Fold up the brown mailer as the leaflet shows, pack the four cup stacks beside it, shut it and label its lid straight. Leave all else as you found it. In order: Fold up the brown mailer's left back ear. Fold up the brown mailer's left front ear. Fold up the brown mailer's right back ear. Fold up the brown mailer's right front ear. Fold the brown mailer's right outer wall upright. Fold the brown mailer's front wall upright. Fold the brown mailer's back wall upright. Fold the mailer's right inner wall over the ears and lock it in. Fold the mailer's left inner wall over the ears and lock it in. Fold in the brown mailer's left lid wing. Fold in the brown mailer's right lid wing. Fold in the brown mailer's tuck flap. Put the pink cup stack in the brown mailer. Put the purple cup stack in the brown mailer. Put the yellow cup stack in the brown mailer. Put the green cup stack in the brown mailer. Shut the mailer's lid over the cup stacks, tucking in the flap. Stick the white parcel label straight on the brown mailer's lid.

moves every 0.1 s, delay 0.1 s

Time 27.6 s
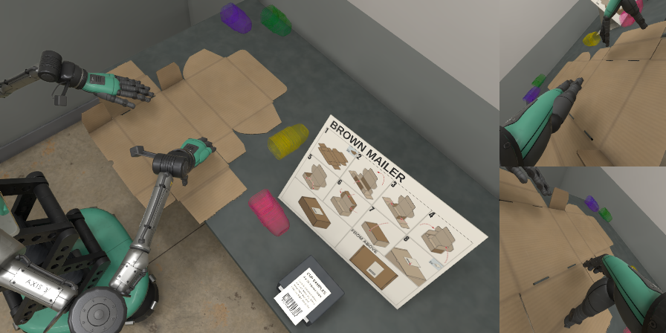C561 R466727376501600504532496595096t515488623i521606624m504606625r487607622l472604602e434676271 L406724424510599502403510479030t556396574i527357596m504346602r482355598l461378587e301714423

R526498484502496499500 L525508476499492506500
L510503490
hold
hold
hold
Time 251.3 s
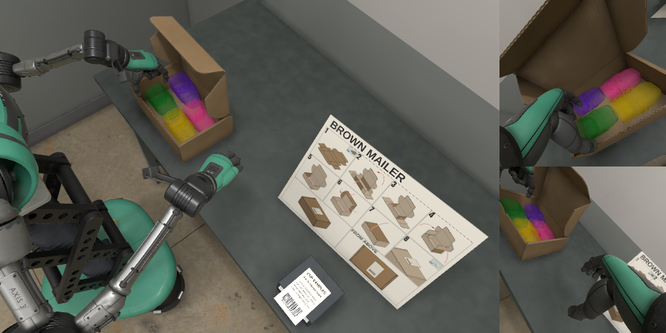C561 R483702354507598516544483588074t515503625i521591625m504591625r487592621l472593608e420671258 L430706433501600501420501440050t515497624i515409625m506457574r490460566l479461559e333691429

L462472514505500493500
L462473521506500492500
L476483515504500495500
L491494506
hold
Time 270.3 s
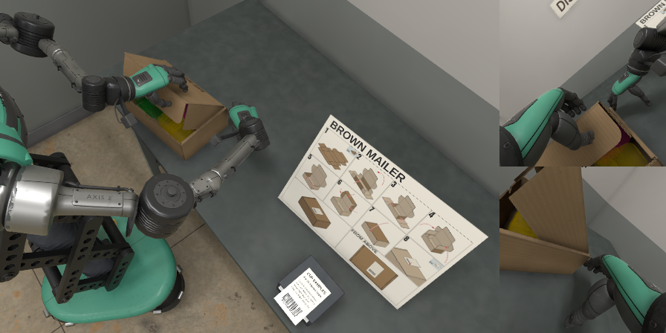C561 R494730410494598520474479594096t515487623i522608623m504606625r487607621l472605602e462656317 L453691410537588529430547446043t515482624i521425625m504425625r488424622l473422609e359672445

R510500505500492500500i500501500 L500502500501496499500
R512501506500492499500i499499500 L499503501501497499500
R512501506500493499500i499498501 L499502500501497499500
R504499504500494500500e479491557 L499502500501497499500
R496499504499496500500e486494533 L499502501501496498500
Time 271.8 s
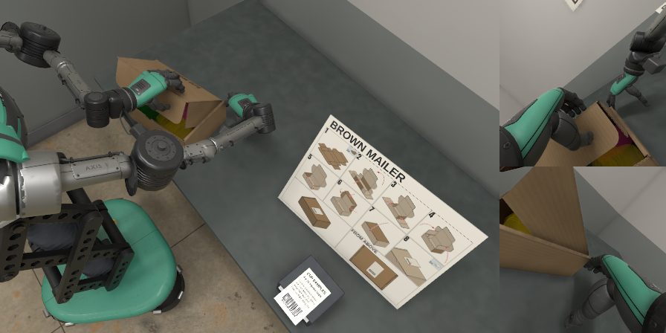C561 R494730420491598519458479588096t515487623i520605624m504606625r487607621l472605602e455656340 L452693410536585538442552438043t513483624i521425625m504425625r488424622l473422609e363675439

Lt504499501
hold
hold
Lt504499500
Ri502500500 Lt504498500
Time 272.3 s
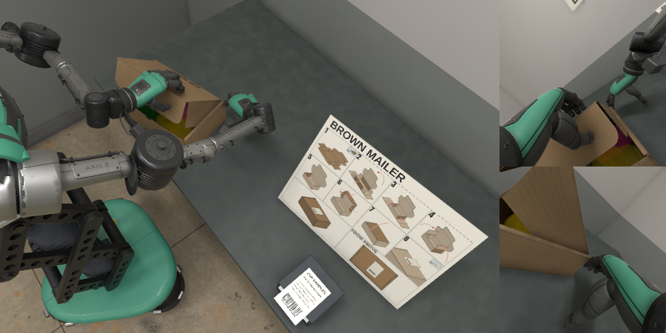C561 R494730420491598519458479588096t515487623i521606624m504606625r487607621l472605602e455656340 L452693410536585538442552438043t514483625i521425625m504425625r488424622l473422609e363675439

Ri502499500
Ri502497501
Ri502496501
hold
Ri502496501
R499500499i502496501 Lt502498499
Ri502496501
Ri502496501
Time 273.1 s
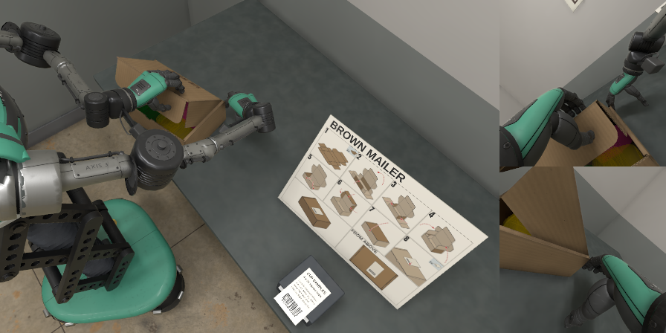C561 R493730420491598519458479588096t515488623i521599625m504606625r487607621l472605602e455656340 L451693410536585538441552438042t516482624i521425625m504425625r488424622l473422609e363676439

Ri501496501
Ri501496501
Ri501496501
Ri501496501 Lt501499501
Ri501496501
hold
Lt501500500
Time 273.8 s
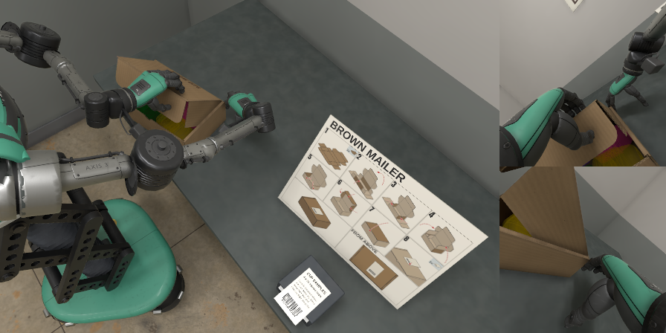C561 R493730420491598519458479588096t515488623i521595626m504606625r487607621l472605602e456656340 L452693410536585538442552438042t516481624i521425625m504425625r488424622l473422609e363675439

hold
hold
hold
Lt501500500
Ri501499500 Lt500501500
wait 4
Ri501499501
R500501498
R501501495500502500500 L501501501500501500500
R501501491500504500500i501498500 L501501501500503500500
R502501489500505499500i501500500 L501501500501503500500t500499500
R502500490500505500500i500508498 L501501500501503499500
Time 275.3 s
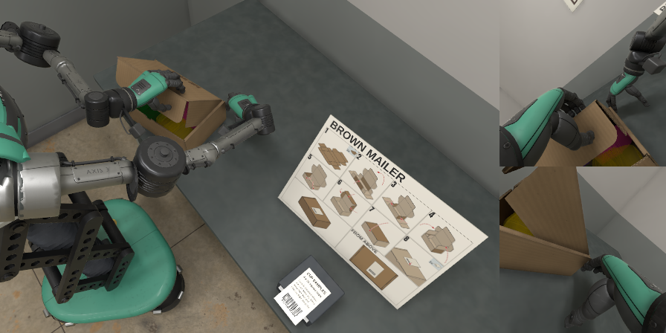C561 R494730419491598519460479589096t515488623i521593627m504606625r487607621l472605602e458656335 L452693410537585537440552439043t515482624i521425625m504425625r488424622l473422609e362675440

R501500491500506500500i500511497 L501501501500503499500
R501500491500506500500i499510497 L501501502500503500500
R502500491500505500500 L501501501500504500500
R502500491500505500500 L502501501501504499500
R501500491500505500500i500501500 L502501501501503499500
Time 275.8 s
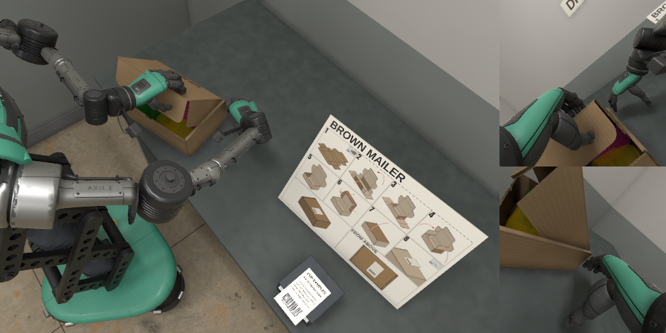C561 R494730414494598520469479593096t515488623i521604624m504606625r487607621l472605602e461656323 L452693410539585535437553443043t515482624i521424625m504425625r488424622l473422609e360675442

R501500490500506500500 L501501501500503500500t499499501
R502500491500506500500 L501501500500503500500
R502500491500505500500 L501501500500503499500i501501500
R502500491500505500500 L501501501501504499500t499499500
R501500491500505500500
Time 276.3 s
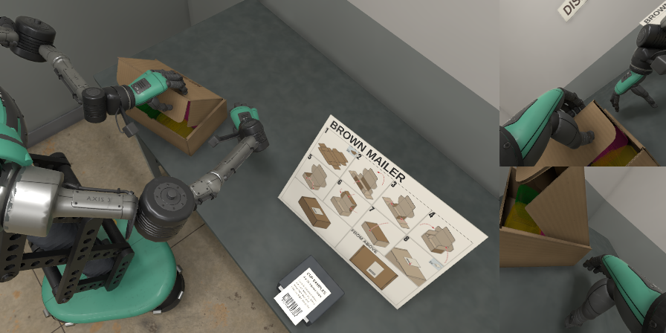C561 R495730409496598520478479595096t515487623i521605624m504606625r487607621l472605602e462656314 L453693410542585533435553446043t515482625i521424625m504425625r488424622l473422609e359674443

L501501501500502500500i500502500
R500500499 Lt499499499
hold
hold
hold
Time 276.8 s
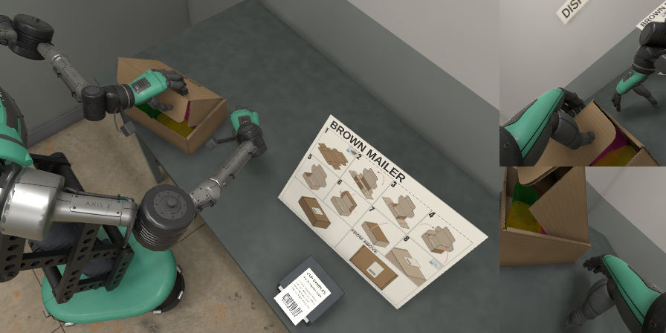C561 R495730407497598520483479596096t515487623i521605624m504606625r487607621l472605602e463655310 L453694410543584532433554449044t515483625i521424626m504425625r488424622l473422609e358674445

hold
hold
Lt499497500
hold
hold
Lt499497499
Li500502499
hold
hold
Li500503500
hold
Lt499496500
hold
hold
Lt499496500
hold
hold
hold
hold
hold
Lt499496500i500504500
hold
hold
hold
hold
hold
Lt499495499
hold
hold
hold
hold
hold
hold
hold
hold
hold
hold
hold
hold
Lt500496499i500503499
hold
hold
hold
hold
hold
hold
hold
hold
hold
Li500503500
hold
Lt500496500
Li500504500
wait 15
Lt500497500i500503499
hold
hold
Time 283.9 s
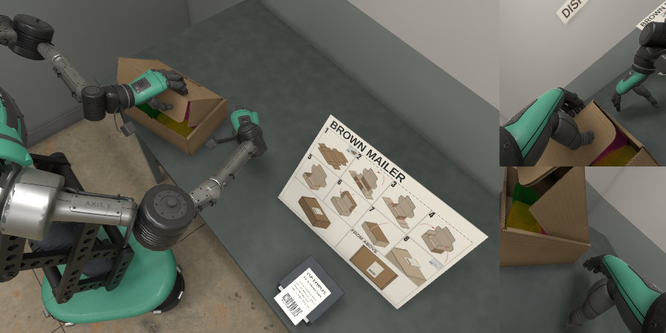C561 R495730407497598520482479596096t515487623i521605624m504606625r487607621l472605602e463655310 L453694410543584532433554449042t515482625i521425625m504425625r488424622l473422609e358674445

hold
hold
hold
Li500502500
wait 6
Lt500496499
hold
hold
Re497507498 Lt500497499i500503500
Re493513498
Re491517498
Re490516499 Lt500497500
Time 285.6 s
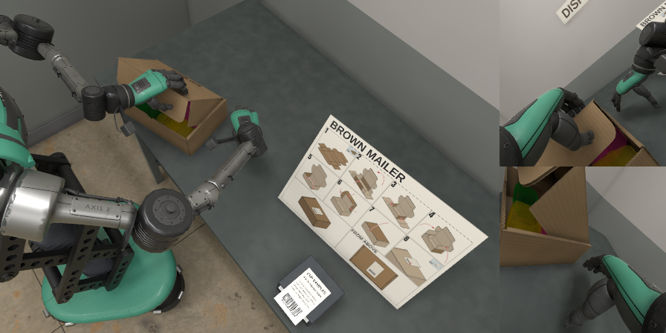C561 R495730407497598520482479596096t515487623i521605624m504606625r487607621l472605602e461658310 L453693410543584532433554449042t515482624i521424625m504425625r488424622l473422609e358674445

R499501500500501501500e490517500
Re489517501
Re488518502
Re488517504
Re487516505
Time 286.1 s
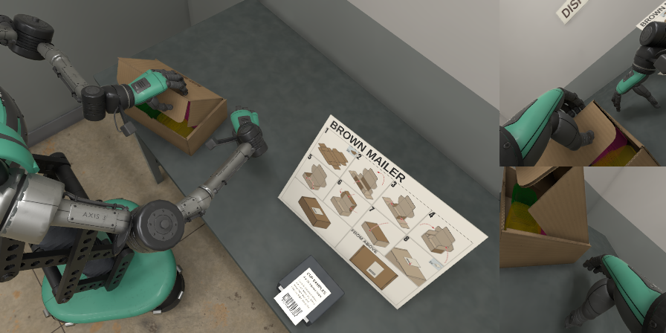C561 R495730407496598521483479596096t515487623i521605624m504606625r487607621l472605602e456667310 L453694410543584532433554449042t515482624i521425625m504425625r488424622l473422609e358674445

Lt499497500
hold
hold
hold
hold
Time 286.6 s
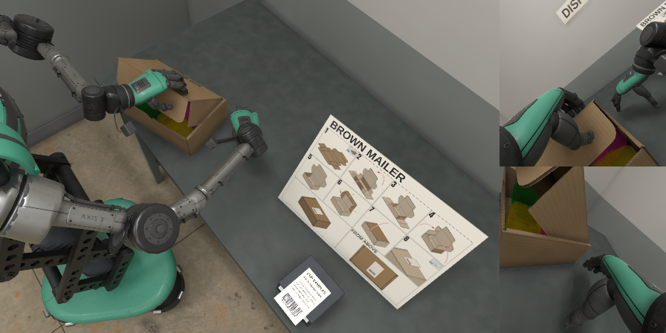C561 R495730407497598521483479596096t515487623i521605624m504606625r487607621l472605602e453671311 L453694410543584532433554449042t515482624i521425625m504425625r488424622l473422609e358674444

R500500500
Li501502500
hold
hold
Li500502500
Lt499497500
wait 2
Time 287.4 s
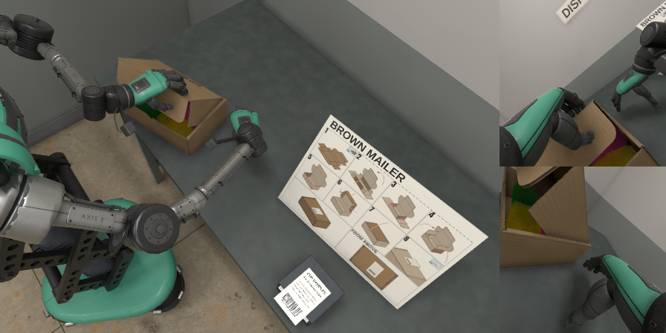C561 R495730407497598521483479596096t515487623i521605624m504606625r487607621l472605602e453671311 L453694410543584532433554448042t515482624i521425626m504425625r488424622l473422609e358674444

hold
R512499513500498500500 Li499502499
R523497526500496500500 Lt499498500
R522496532500495500500 L501500501
R513498528
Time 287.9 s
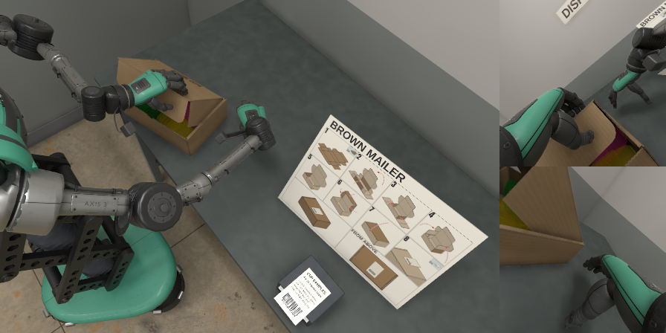C561 R501729413495598521480479596096t515487623i521605624m504606625r487607621l472605602e454668322 L453694410543584532433554449042t515481625i520424625m504425625r488424622l473422609e358674444

R501499522499498499500 Lt500498500
R491500515
R484501511 Li501502500
R482502510
R482502511
